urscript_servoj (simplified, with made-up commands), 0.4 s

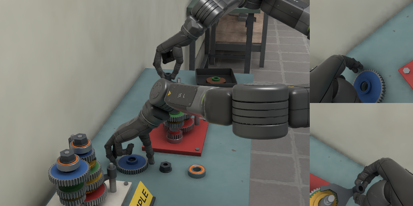R joints 121 25 -101 98 -106 74 -99, 563 -45 992, 3 6 -100, 100 -6 2, 13, tips 15 33 124, 24 61 126, 6 61 125, -10 43 56, -22 42 51. L joints 110 43 -113 94 64 -54 65, 611 210 846, -1 0 -100, -100 0 1, 90, tips 15 5 125, 24 -99 126, 7 -99 126, -10 -40 66, -21 -39 60. Torso joints 204. Base. Camera 326 1105 1435, 22 -88 -42, -97 -23 -2
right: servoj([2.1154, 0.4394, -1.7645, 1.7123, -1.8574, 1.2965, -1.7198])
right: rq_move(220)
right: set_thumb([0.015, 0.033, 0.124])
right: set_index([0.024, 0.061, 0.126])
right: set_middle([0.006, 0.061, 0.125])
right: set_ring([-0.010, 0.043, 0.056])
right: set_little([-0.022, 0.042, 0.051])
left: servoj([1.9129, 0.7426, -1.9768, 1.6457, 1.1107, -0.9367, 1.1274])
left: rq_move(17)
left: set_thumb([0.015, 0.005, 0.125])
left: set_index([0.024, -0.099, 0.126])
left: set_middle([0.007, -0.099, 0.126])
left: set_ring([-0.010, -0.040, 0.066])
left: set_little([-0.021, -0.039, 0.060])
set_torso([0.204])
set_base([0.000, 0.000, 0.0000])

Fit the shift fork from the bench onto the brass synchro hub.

right: servoj([2.0940, 0.4428, -1.7788, 1.7291, -1.8849, 1.2816, -1.6980])
right: rq_move(254)
right: set_thumb([0.017, 0.052, 0.117])
right: set_index([0.022, 0.049, 0.121])
right: set_middle([0.005, 0.053, 0.121])
right: set_ring([-0.011, 0.043, 0.056])
right: set_little([-0.021, 0.041, 0.052])
left: servoj([1.8991, 0.7369, -1.9931, 1.6411, 1.0879, -0.9147, 1.1491])
left: rq_move(18)
left: set_middle([0.006, -0.098, 0.126])
